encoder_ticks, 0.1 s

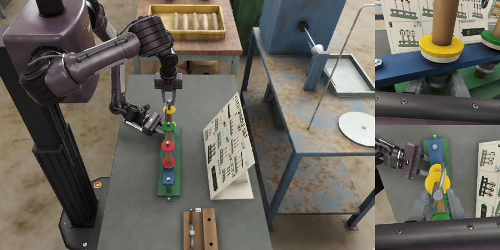R joints 110 -12 -122 91 -53 19 -74, 386 105 272, -1 0 -100, 100 -2 -1, 30. L joints 17 34 -106 73 67 -4 -126, 385 105 59, 89 -40 -24, -41 -91 0, 37. Torso joints 875. Base. Camera 424 -877 1124, 3 70 -72, 100 -3 2
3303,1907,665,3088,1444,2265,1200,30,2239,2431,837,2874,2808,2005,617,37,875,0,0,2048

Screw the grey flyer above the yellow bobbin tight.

3307,1905,663,3091,1446,2263,918,30,2239,2433,836,2875,2806,2002,616,1,875,0,0,2048
